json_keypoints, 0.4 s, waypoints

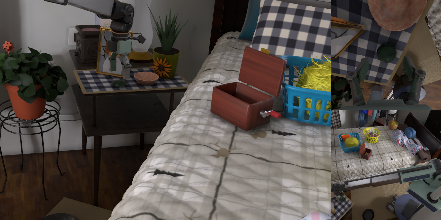R 654 599 606, 0 0 -100, 40 -92 0, 77. Base. Camera 337 -1024 1208, 27 87 -41, 96 -27 8
{"arm": {"points": [653.8, 599.7, 726.5, 634.7, 643.8, 606.2, 673.4, 554.7, 606.7]}, "base": [0.0, 0.0, 0.000]}

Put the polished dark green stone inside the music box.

{"arm": {"points": [655.2, 597.9, 689.2, 637.1, 640.8, 569.1, 673.9, 554.2, 569.4]}, "base": [-0.4, -0.1, 0.000]}
